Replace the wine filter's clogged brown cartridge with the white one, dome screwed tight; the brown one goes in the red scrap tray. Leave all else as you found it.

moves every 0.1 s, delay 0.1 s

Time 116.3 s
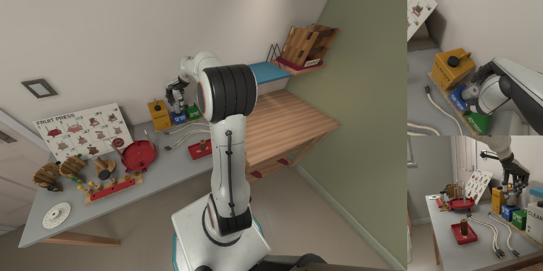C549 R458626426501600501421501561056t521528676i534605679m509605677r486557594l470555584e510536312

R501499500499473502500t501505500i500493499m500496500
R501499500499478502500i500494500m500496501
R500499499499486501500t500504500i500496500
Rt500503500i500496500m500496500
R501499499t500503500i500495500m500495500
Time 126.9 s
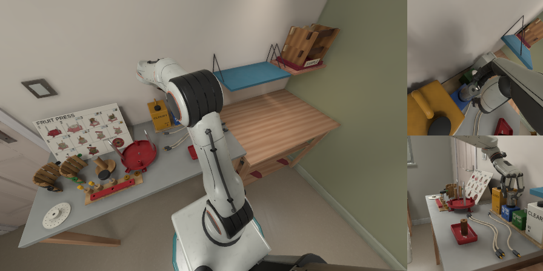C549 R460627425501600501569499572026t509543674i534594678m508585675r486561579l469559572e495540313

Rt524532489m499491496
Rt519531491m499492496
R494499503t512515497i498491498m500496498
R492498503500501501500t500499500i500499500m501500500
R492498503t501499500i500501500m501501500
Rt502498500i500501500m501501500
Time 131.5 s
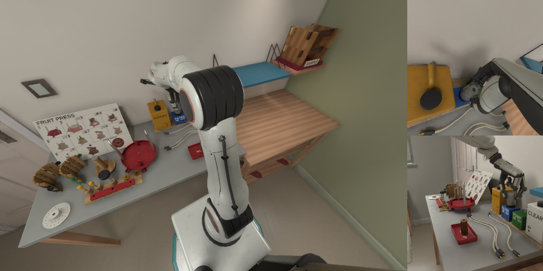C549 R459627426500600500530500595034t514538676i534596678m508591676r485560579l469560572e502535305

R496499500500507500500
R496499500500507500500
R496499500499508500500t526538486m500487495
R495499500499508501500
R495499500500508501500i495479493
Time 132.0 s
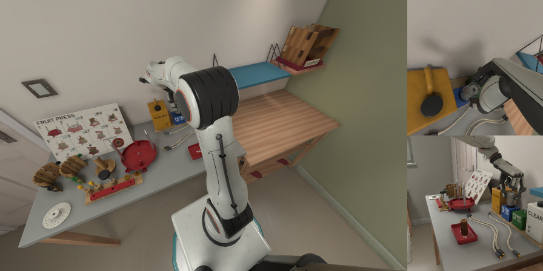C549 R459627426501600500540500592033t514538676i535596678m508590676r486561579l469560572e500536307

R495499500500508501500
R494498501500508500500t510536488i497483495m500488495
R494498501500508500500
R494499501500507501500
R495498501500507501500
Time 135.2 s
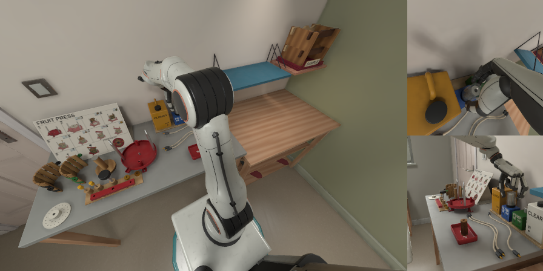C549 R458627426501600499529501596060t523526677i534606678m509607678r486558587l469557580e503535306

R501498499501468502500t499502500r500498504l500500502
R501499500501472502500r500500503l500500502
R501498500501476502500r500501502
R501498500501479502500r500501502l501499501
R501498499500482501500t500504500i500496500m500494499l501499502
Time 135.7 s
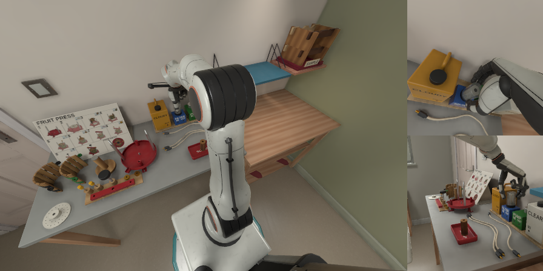C549 R458627426501600500475500597056t521528676i534605678m509605678r486556593l469557583e508533303

R501498499500486501500
R501499500500491502500t500504500i500496500m500494500
R501499500500496501500t500504500i500496500m500496500
Rt500504500i500496500m500496500
Rt500504500i500496500m500495500
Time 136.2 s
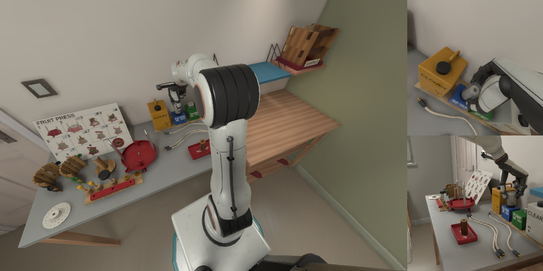C549 R458627426501600500457500590044t521533677i534599678m509598678r486557594l470556585e509533305

Rt500499500i500496500m500499500
Rt500501500i500501500
R501499499500502500500t501513497i499496499m500494498r500501498l500500498
R501499499500506500500t502528492i498489497m499487495r500500496l501500496
R500499499500512500500t504539487i498482495m499481493r500500496
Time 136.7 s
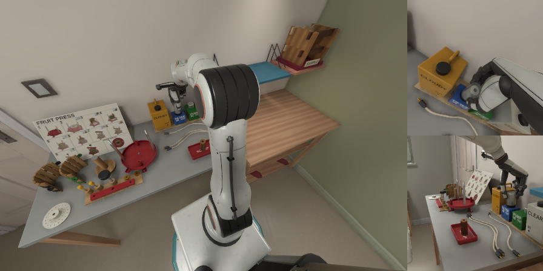C549 R458627426500600500461500592039t521536676i534596678m509596678r486557592l470556583e509533304

R500499499500516500500t505537488r500500496l501501496
R501499499500518500500t507537488r500500496l501501496
R501499499500518499500t510537488m499480492r500500496
R502499500500518499500t513537488r500501496l500501497
R502499500500518499500r500501496l500501497
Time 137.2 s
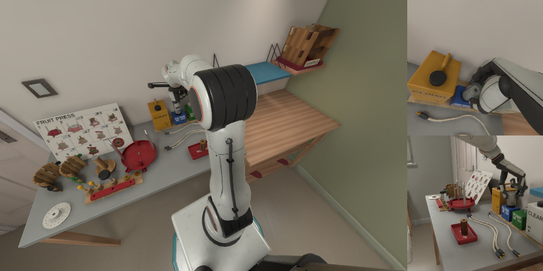C549 R458627426500600500491500600036t513538675i536594677m509596678r486557586l470557577e507533303

R501499499500519499500t517536489i496484496r499501496l500501497
R500499499500516499500t518537488i496484495r499501496l500501497
R500499499500512500500
R499499499500509500500t521537488i495483495m498482493r500502498l500501498
R499499499500508499500
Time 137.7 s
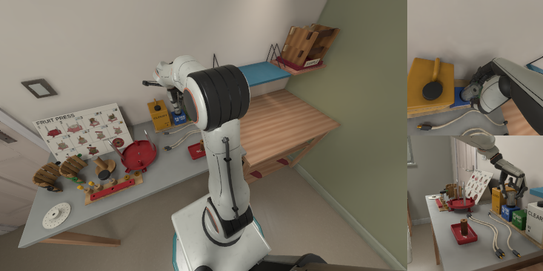C549 R459627426500600500515500599034t512538675i535595677m509592676r486558580l469559573e504534304

R497498499500507500500t522537488i496481495m499486495r500502499
R497498499500507500500
R497498500500508500500t523537488i497481494m500487495r499502499
R496499500500508500500
R496499500499507500500t525537487
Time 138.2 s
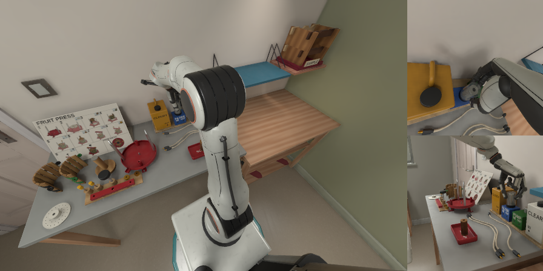C549 R459627426500600501527499596033t512539675i535595678m508591676r486561579l469559572e503534305

R496499500499507500500
R495499500500508500500t526537487i496480494
R495498500500508501500
R495498500500507501500t528537487m500489496
R495499500500507500500
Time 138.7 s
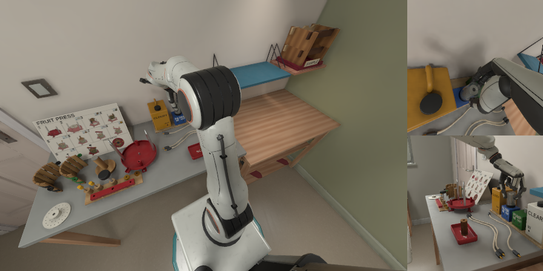C549 R459627426500600500536500593033t514538675i535595678m508590676r485561579l469559572e501535306

R495499500500508500500
R496499500500508501500
R496499500500508501500
R494499501500507500500t510535488i497483495m500488495
R494499501500510500500
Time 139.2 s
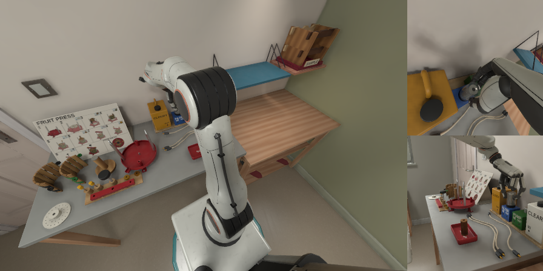C549 R459627426501600500546499589032t514539675i535596678m508589676r485561579l469559572e499536308

R494499501500515501500
R495499501499517501500
R496499500499518500500
R496499500499515500500t520533490m500486494
hold
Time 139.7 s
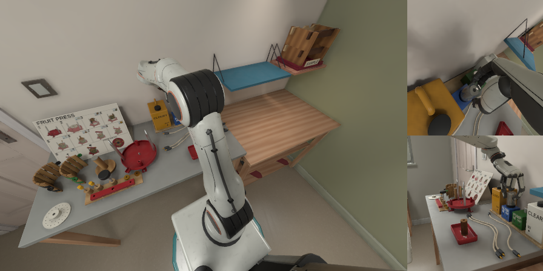C549 R459627426501600501569499573030t505542673i535594677m509591676r485561579l469559572e494540313

R496498500t524532491m499485494
hold
Rt525532490
R500499500500500500500
Rt526532490i496484495
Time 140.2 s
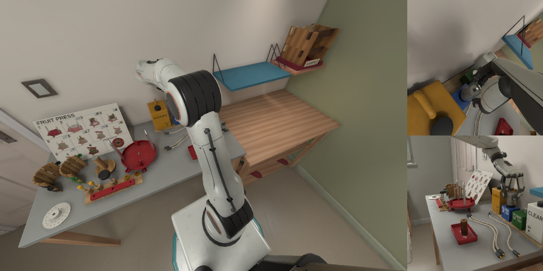C549 R459628426501600501569499573028t506542674i535594677m508589676r485561579l469559572e494540313

R499499500
Rt524533489i496482495m500490495
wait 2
R495499503500501501500t513518496i498490497m500496498
R493498503t501502500i500499500m500499500
R493498503t500499500i500501500m500501500
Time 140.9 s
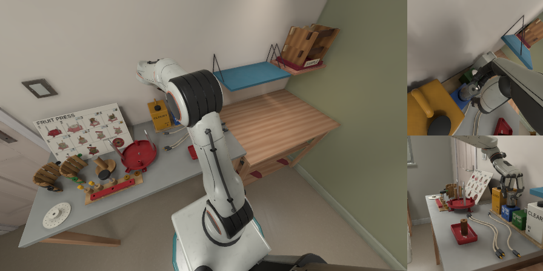C549 R459627425501600500569499572028t509542674i533595677m507587675r485561579l469559572e494540313

Rt502498500i500501500m500501500
Rt503498500i500502500m500501500r501500500l499500500
R496499501499497501500t504499500i500502500m500501499
R497499500499489501500t507492501i500508500m501509500r501499502l500499502
R498499500500479501500t512489502i500510500m502514501r500497509l501497507
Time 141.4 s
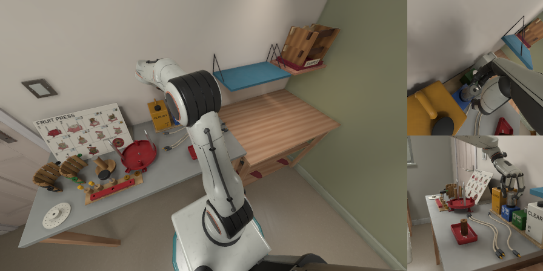C549 R458627426500600500568500574038t508537674i534599678m507593676r486561579l468559572e495540313

R500499499500468501500t514489502i500507500m503514501r499499507l501498505
R501499499500460501500t507496501i500501500m502508501r499499504l502498507
R501498498500460501500t502501500i500498500m500501501r499500503l501501504
R501499498500465502500m499498501l500501504
R501499499501470502500r500500503l500500503
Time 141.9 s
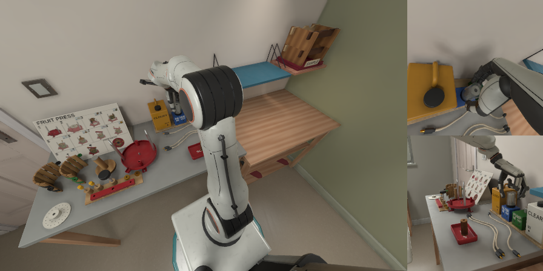C549 R458627426501600499510501599058t521527676i534605678m509607678r486558588l469557581e505534304

R502498500501474502500r500500503
R502497500501477502500r500500503
R502498500501479501500m500498500r500499503l501499501
R501499499500484501500t500504501i500496501m500495500
R500499499500488502500m500495500
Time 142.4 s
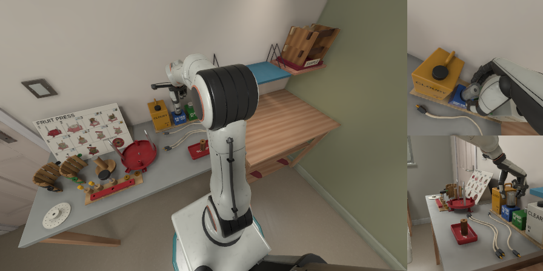C549 R458627426501600500465500594055t521528676i534605678m509604678r486558593l469556584e509533304

R501499500500493501500t500504500i500495500m500495500
Rt500505500i500493500m500495500
R500499499500500501500t500505500i500493500m500495500
Rt500504500i500494500m500495500
Rt500501500i500497500m500499500
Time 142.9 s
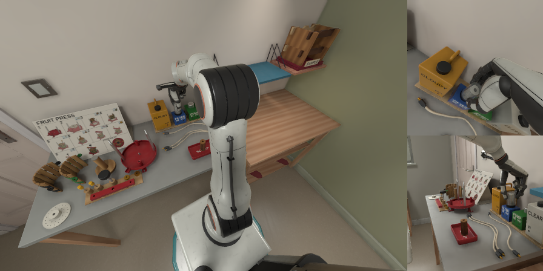C549 R458627426500600500457500590042t521534677i534597679m509596678r486557593l470556584e509533305

Rt501512497i499492498m500495498r500500499l500500499
R501499499500501500500t503527493i498486496m500488495r500500496l501500496
R501499499500503500500t504539487i497479494m500482493
R501499499500508500500r500500496l501501496
R500499499500514500500t505539487i497479493m499482493r500500496l501501496
R500499499500517499500m499481493r500501496
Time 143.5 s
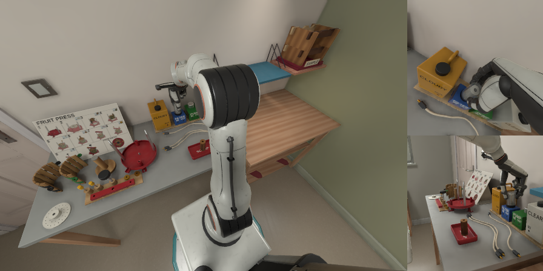C549 R458627426500600500465500594037t518536676i534595678m509595678r486557589l470556580e509533304

R501499499500518499500i497480494r500501496l500501497
R502499499500518499500t512539487r500501496l500501497
R503499499500518499500t516538487m498479492r500501496l500501497
R503499499500515500500
R503498500500511500500t521538488r499501497l500501497
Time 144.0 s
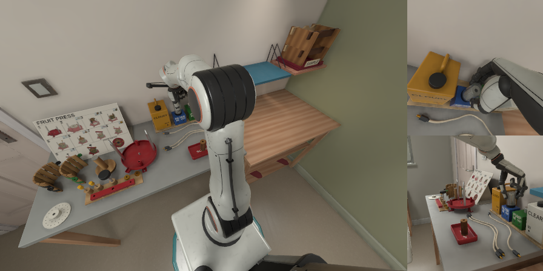C549 R458627426500600500496500600035t511538675i536593678m509596678r486558582l470558575e507533303

R501498499499508499500
R500498499499508499500t521538487i495480493r499502498l500501498
R500499499500508499500t523538487
R500498499500508499500
R499498499500508500500t524538487i494478493m500483493r500501500
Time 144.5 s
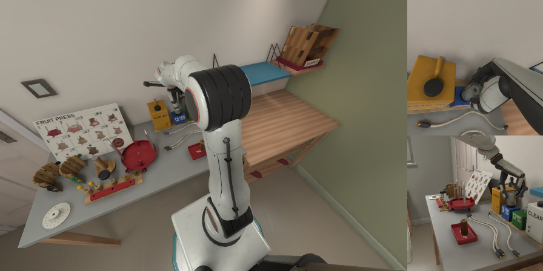C549 R458628426500600500508500600034t512538675i536594678m508593677r485560579l469559572e505534304

R499498499500508500500
R500499499500500500500t526539487
hold
R498499499t524539486m499487494
hold
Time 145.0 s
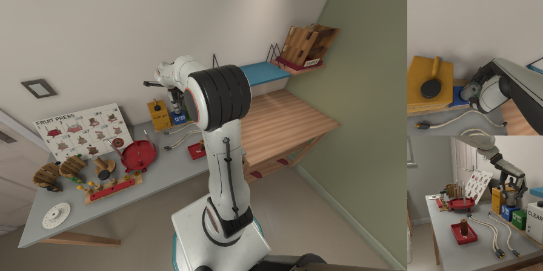C549 R459628426500600500510500600034t516538676i534595678m508590676r486561580l469559572e505534304

hold
R500499499500500500500t524539486i496475492m500489496
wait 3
Rm499492497
R496499499t511520495i497487497m500496499
R494499499t499500500i500499500m501500500
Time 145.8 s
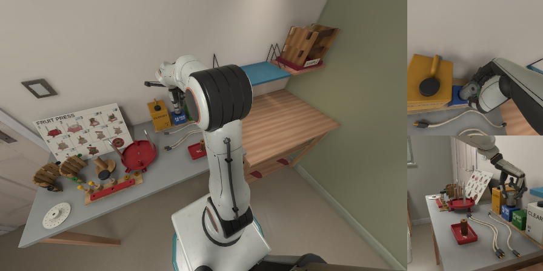C549 R460627426500600500508500600033t519538676i534596679m508587675r486561580l469559572e505533303

R493499500t500499500i500501500m501501500
Rt501499500i500501500m500502500
R495500499500499501500t503499500i500502500m500501500
R497499498500497501500t503499500i500503500m500501500r501500500l499500500
R498498498500497500500t504494500i500507499m501509500r501499502l500498505
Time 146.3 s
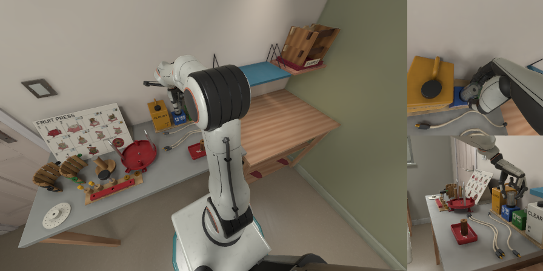C549 R459628426500600500508500600041t517533676i534598679m508592676r486561580l469559572e505533304

R498495499500497500500t504488500i500511500m501518501r501497509
R499489499i500509499m501521500r499497509l502497508
R501481499500498500500t501495500m500512501r499499504l501500505
R502474497m500502500r499500503l500500504
R503467494m500497501r500500503l500500502
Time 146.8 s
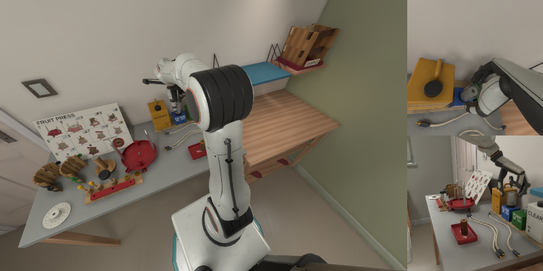C549 R458622426500600500504500600068t521522676i534610678m509613677r486558588l469557580e507533301

R505466488l500500502
R509467480r500500503l501500502
R512470475r500500503l501500502
R513475472
R511482475l501499501
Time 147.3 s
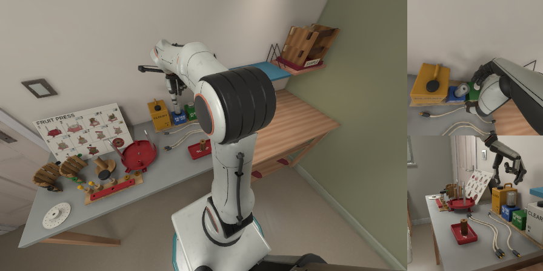C549 R463604417500600501504499600066t521523676i534610678m509610678r486557593l469556584e513529289

R508489482
R504494490499500500500
hold
hold
hold
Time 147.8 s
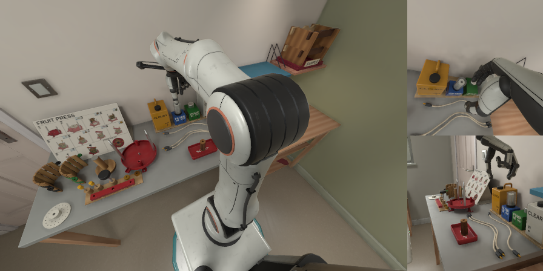C549 R465600410500600501504499600066t521523676i534610678m509610678r486557594l470556584e515528284

hold
hold
hold
hold
hold
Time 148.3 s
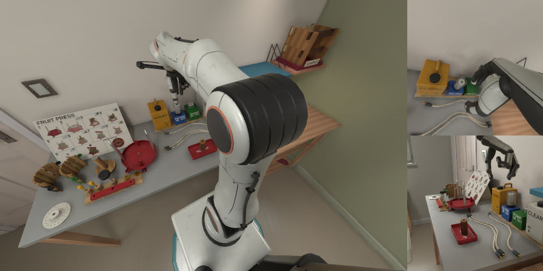C549 R465600410500600500504500600066t521523676i534610678m509610678r486557594l470556584e515528284

hold
hold
hold
hold
hold
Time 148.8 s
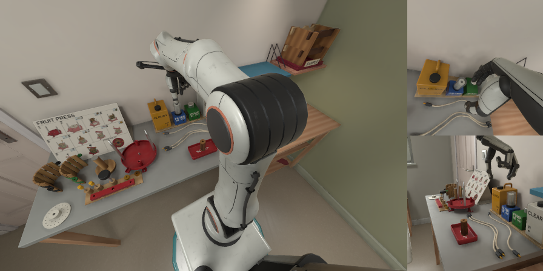C549 R465600410500600500504500600066t521523676i534610678m509610678r486557594l470556584e515528284

done
